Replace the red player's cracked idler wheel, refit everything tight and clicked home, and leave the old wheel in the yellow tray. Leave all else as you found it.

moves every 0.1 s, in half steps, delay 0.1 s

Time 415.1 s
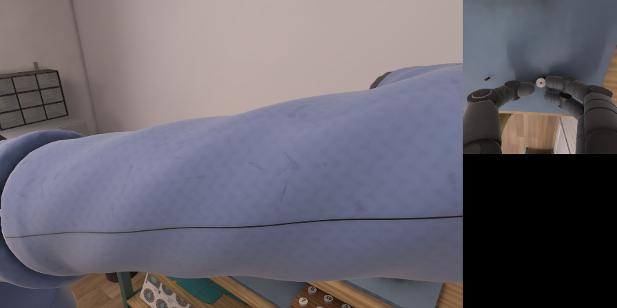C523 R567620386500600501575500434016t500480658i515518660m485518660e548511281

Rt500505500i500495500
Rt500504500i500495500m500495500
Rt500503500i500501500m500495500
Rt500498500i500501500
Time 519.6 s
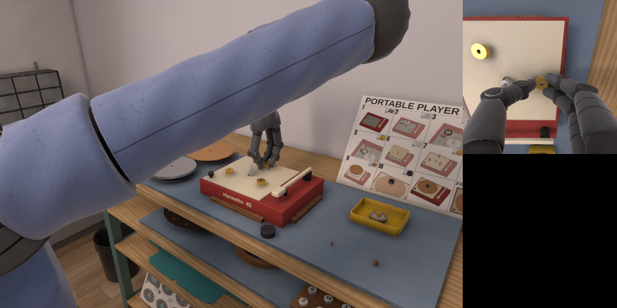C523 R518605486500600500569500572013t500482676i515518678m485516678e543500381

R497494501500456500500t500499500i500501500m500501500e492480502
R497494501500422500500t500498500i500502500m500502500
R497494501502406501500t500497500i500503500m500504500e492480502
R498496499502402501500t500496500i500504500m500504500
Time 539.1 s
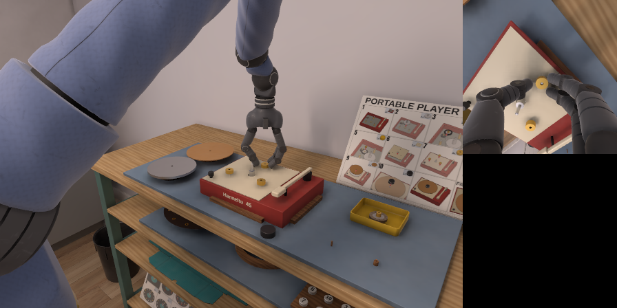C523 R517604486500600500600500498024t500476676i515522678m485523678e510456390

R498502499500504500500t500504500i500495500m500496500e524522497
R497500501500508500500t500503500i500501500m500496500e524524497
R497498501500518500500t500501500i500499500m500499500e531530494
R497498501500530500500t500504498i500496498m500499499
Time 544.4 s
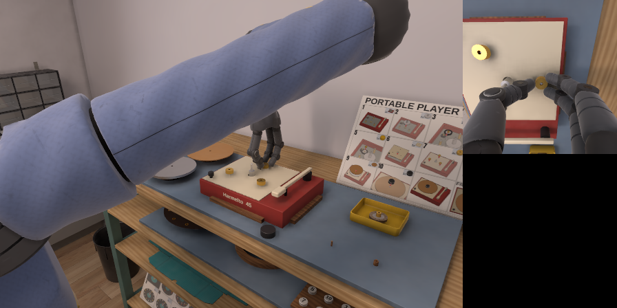C523 R518604486499600500570501571018t500479676i515520678m485519677e543501381

R497496498
hold
R497494501501498498500e494486501
R497486501m500500501e489474502
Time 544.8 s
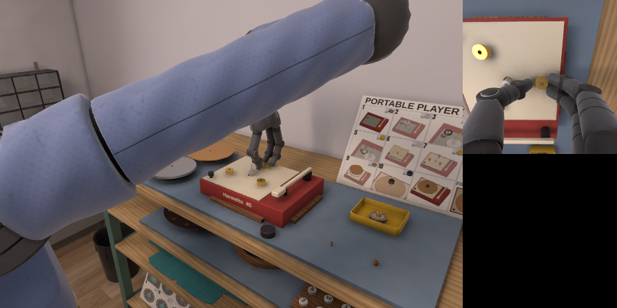C523 R518604486499600500570501571026t500475676i515523678m485524677e543500381

R497476501500498500500e488470499
R498468496500484500500e496486495
R496460492500464500500
R496464488500438500500
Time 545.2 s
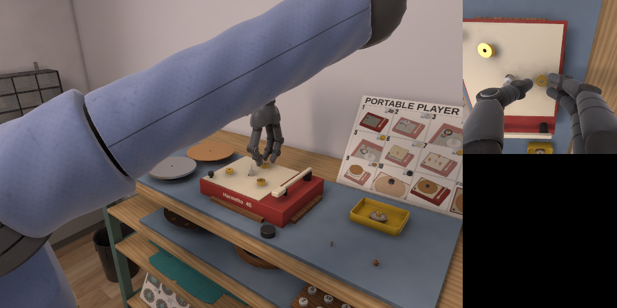C523 R518600486500600500566500575026t500475676i515523678m485524678e541495380

R493472486500416500500
R491482482500406500500e495476487
R492486483500400500500e493472486
R493490481500400500500e496476485
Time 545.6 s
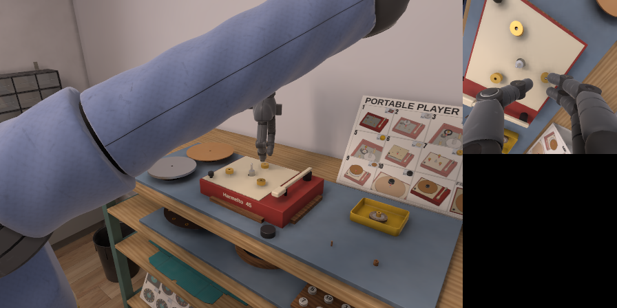C523 R517595483500600500515500599026t500475676i515523678m485524678e540489377

R493492481500400500500e496478485
R495494479500400500500e496480485
R493494481500398500500e495480487
R492494480500400500500e495480487
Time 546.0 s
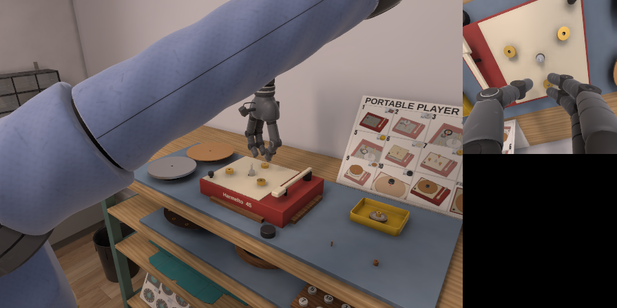C523 R516593478500600500443500582026t500475676i515523678m485524678e539483373

R492494483500400500500e494478484
R493496481500400500500e493480486
R493498481500402500500e495482487
R493498481500400500500e493480486
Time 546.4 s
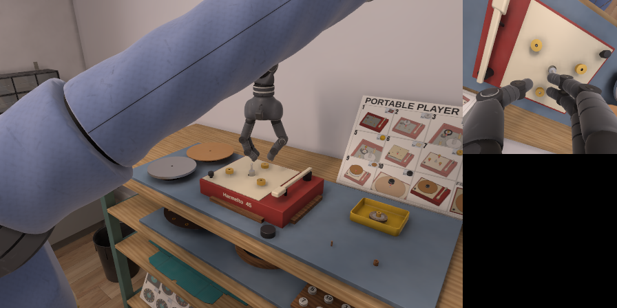C523 R515593474500600500402500521026t500475676i515523678m485524678e537478370

R492498480500400500500e493478486
R492496483502400501500e493478486
R493496481502400501500e492480487
R493496481500400500500e490480486
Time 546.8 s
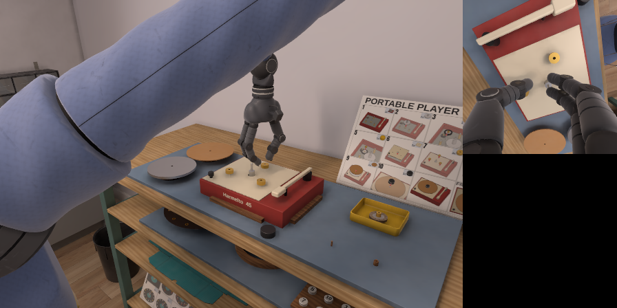C523 R514593470500600500414500449026t500475676i515523678m485524678e535473367

R493498481501400498500e491480489
R493498481501400498500e489478488
R492498480500398500500e489480488
R492498480500400500500e491482489
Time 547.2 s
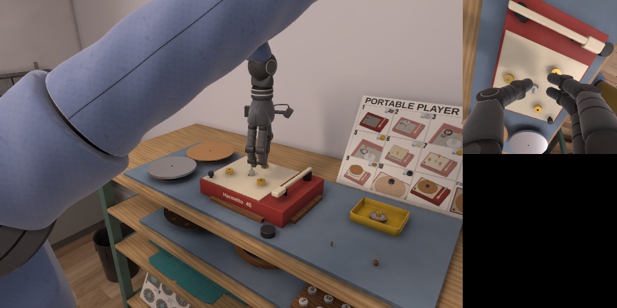C523 R514593466500600500472500404026t500475676i515523678m485524678e532467364

R492498483500400500500e491480489
R493500481500400500500e490480491
R493502481500400500500e488482489
R493504481502400501500e490482491
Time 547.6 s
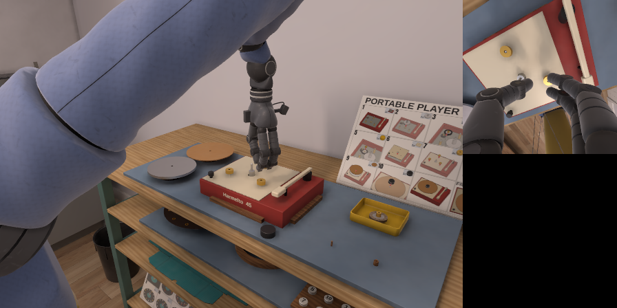C523 R513593462500600500545500411026t500475676i515523678m485524678e529462361

R493508481502400501500e490484493
R493512481500400500500e491486496
R494518484500416500500e507510497
R495522489500442500500e533542494
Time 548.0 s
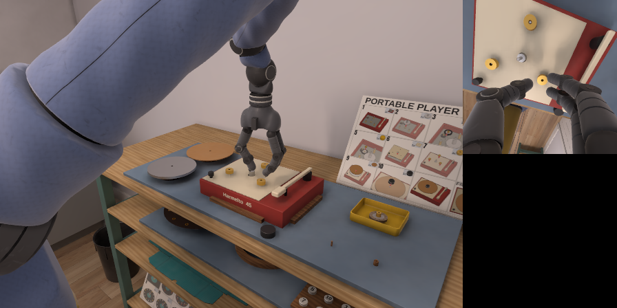C523 R512596458500600500594500465026t500475676i515523678m485524678e526457360

R497520493500466500500e538546494
R497510498
hold
hold
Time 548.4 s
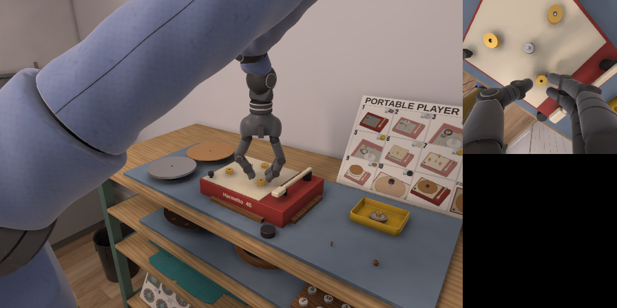C523 R512600456500600500600500494026t500475676i515523678m485524678e531464359

hold
R498498499
hold
R498498499
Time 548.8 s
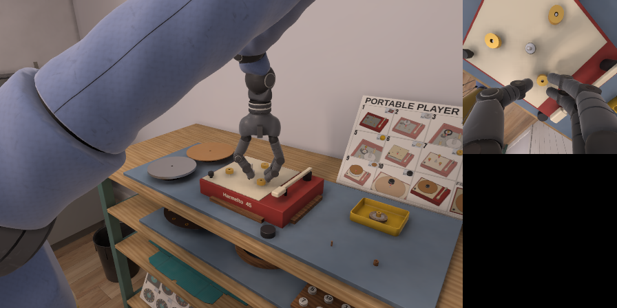C523 R512600457500600500600500493026t500475676i515523678m485524678e531463359

hold
hold
R500508500500490500500e520526499
R502518501500482500500e533546498
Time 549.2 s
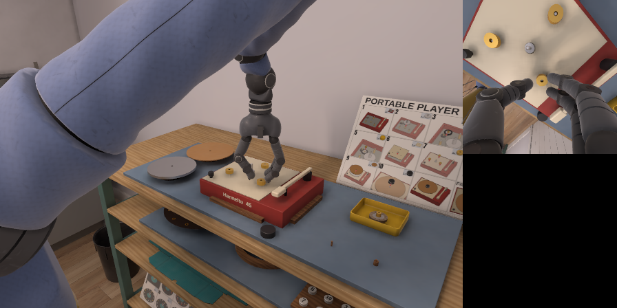C523 R512600456500600500600500494026t500475676i515523678m485524678e531464359

R501520498500488500500e530546498
R498512499e523534498
R496504499
hold
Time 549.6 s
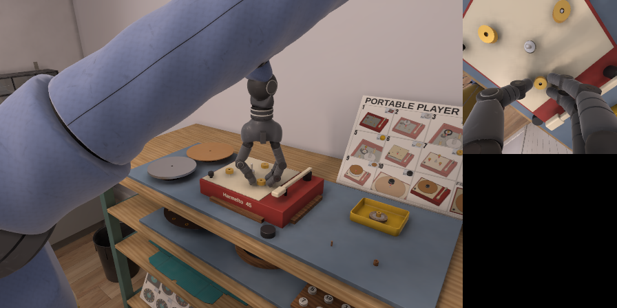C523 R512604456500600500600500502026t500475676i515523678m485524678e536471359

hold
hold
Rt500503500i500496500m500495499e509514497
R497498501500502500500t500504500m500494499e515524496
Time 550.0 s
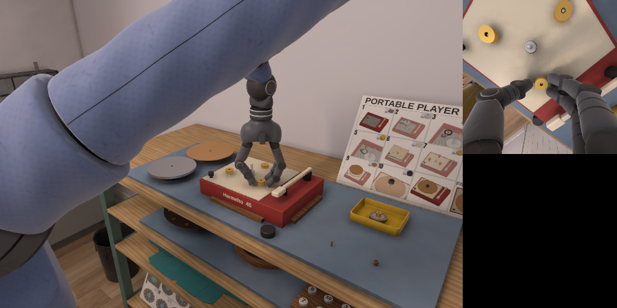C523 R512604456500600500600500502026t500475676i515523678m485524678e537472359

R498500499500504500500i500496500m500495500e517528497
R500498500500508500500t500504500i500496500m500496500e517526497
R497498501500518500500t500501500i500499500m500499500e513522499
R497498501501532498500t500504499i500497499m500498499
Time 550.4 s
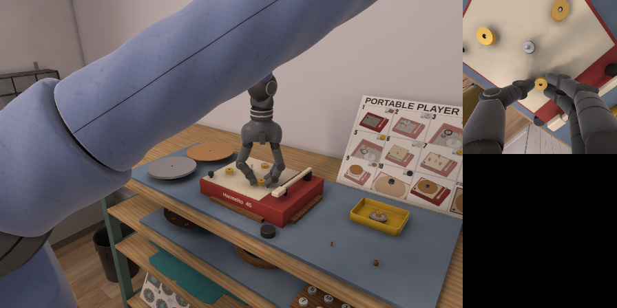C523 R512604456499600500600501497017t500479676i515519678m485518678e539476358

R497498501498558499500t500507497i500495498m500496498
R497498501498582499500t500508497
R499498502500594500500t500508497i500494498m500495499e513522499
R499496502500598500500m500497499
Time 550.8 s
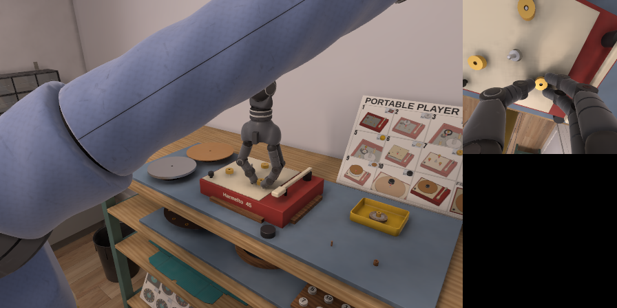C523 R512605457500600500587500451014t500480676i515518677m485516677e541480358

R500496500500596500500
R502498501498592499500e505512503
R500496500498590499500e499500502
R500496500498592499500
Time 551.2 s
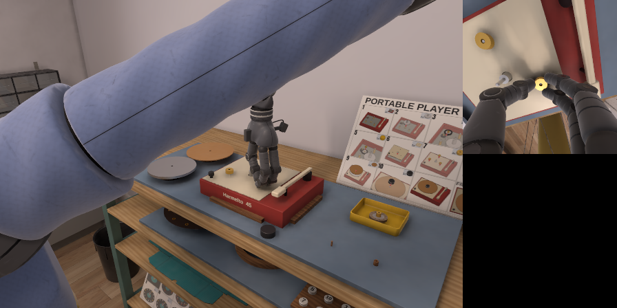C523 R512605457500600500534500406014t500480676i515517677m485515677e543483358

R501498498500594500500e509516497
R501498498500596500500
R501498498498596499500
R499496497498596499500e508520498
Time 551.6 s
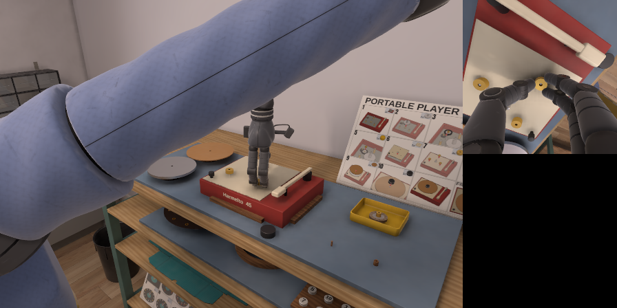C523 R513605457500600500465500406014t500480676i515517677m485515677e545485357

R501498496498598499500
R501498496498596499500
R499496494498596499500e509518497
R499496494500596500500
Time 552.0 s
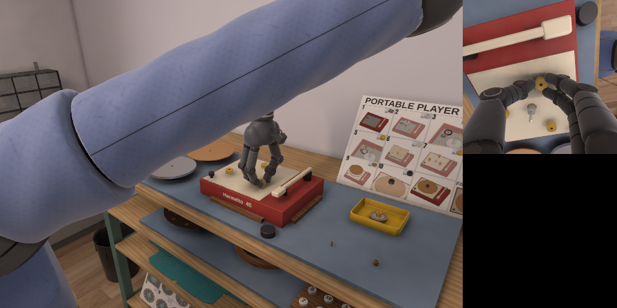C523 R513605457500600500412500453014t500480676i515517677m485516677e546489357

R498498496500596500500e508516496
R498496496497596501500
R496496495497596501500
R496498495500596500500e508518496
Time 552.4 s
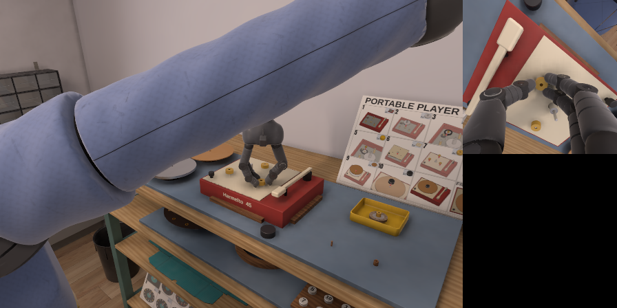C523 R513605457500600500403500523014t500481676i515517677m485516677e548492357

R496496495500596500500
R495496497498596499500
R495498497498594499500m500495499e506518502
R494496498500590500500e500502500
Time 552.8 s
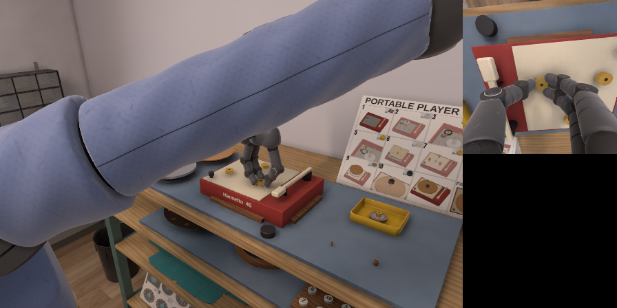C523 R513605456500600500442500581014t500481676i515518677m485517677e549496356

R494496498500590500500e499498497
R494496498500594500500
R496496499499594502500e500500500
R496498499499592502500e493480500
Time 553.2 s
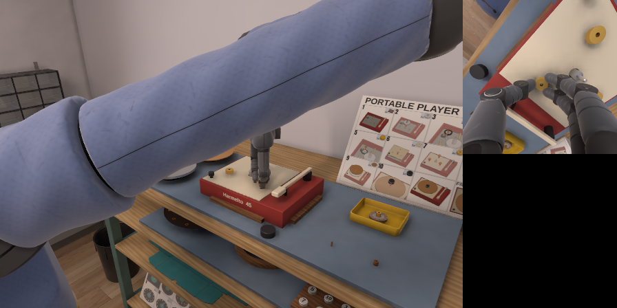C523 R513605456500600500507500600013t500481676i515518678m485516677e550497356

R494496501500590500500
R496496499500566500500e500502500
R497498501500530500500
hold
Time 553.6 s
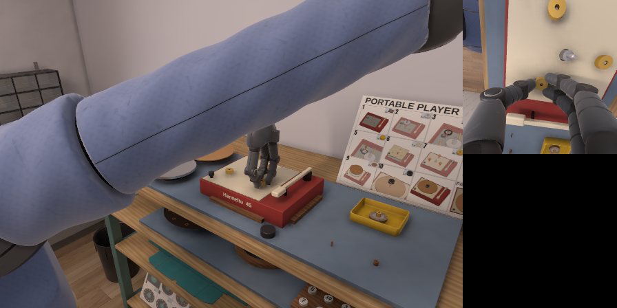C523 R512605456500600500558500582013t500481676i515518678m485516677e549494356

Rt500505499i500495499m500497499
R497496501500500500500t500504499i500496499
Rm500498499
Rt500503499i500497499
R497496501500498500500t500501500i500499500m500499500e498496499
R497496501500488500500t500499500i500501500m500501500e490478501
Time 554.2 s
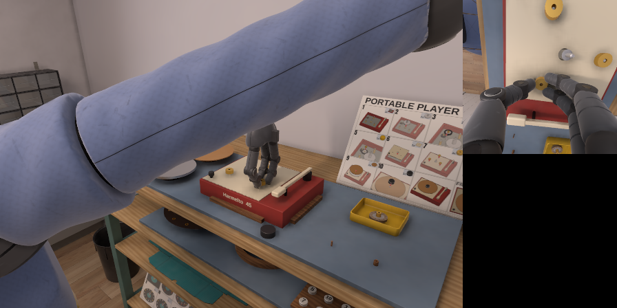C523 R512605456500600500559500581014t500481676i515518678m485516677e548494356

R497496501500456500500t500498500i500503500m500502500e487470501
R498496499501426498500t500497500i500504500m500504500e488474499
R498494499501410498500t500497500m500504500
R498496499500406500500e494488501
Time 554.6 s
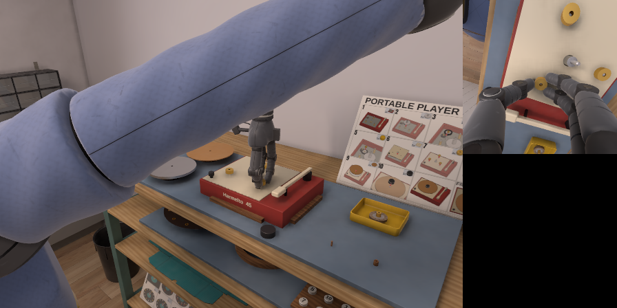C523 R513604456500600500532500595019t500478677i515520678m485518677e546488356

R500496500500404500500
R500498500500404500500i500501500m500502500e494484498
R498498499500402500500
R497496501502406501500t500499500i500501500m500502501
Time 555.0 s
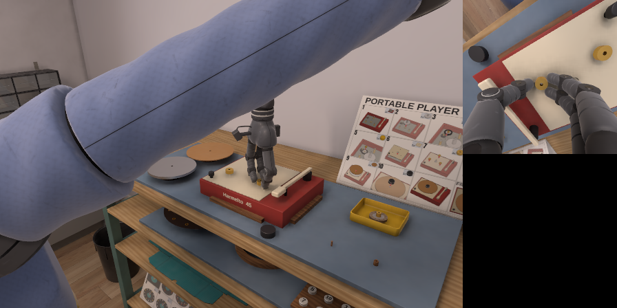C523 R513604456500600500462500592023t500476677i515522678m485521677e544484357

R499496502502408501500
R499498502501410498500
R496498502501406498500m500501500
R496498502500402500500
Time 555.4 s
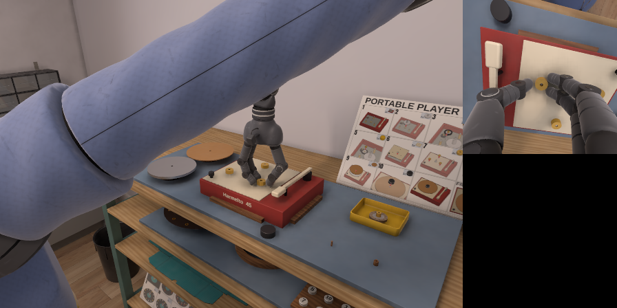C523 R513604456500600500412500547025t500475677i515523678m485523678e543482357

R497496501500402500500e492486504
R497496501500404500500
R497496501501404498500e488482504
R497498501503404499500
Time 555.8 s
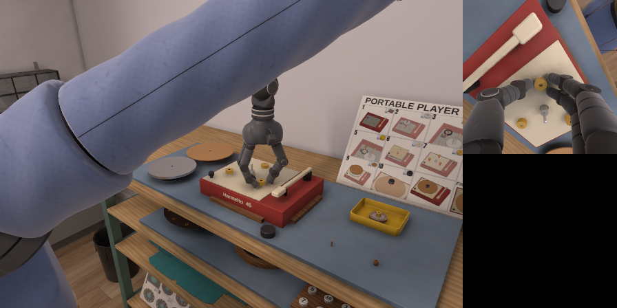C523 R513604457500600500403500476026t500475677i515523678m485524678e541479358

R496496502500402500500e489482505
R496496502500402500500
R494498501500404500500e487480505
R496500499500402500500
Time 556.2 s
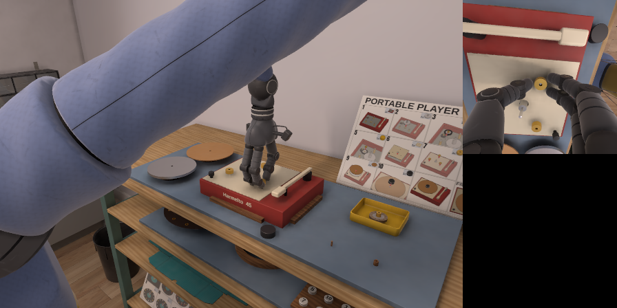C523 R513604457500600500444500417026t500475677i515523678m485524678e538474359

R496496499503402499500e486480503
R496496499502404501500
R496496499500404500500
R496498499500404500500e486482507
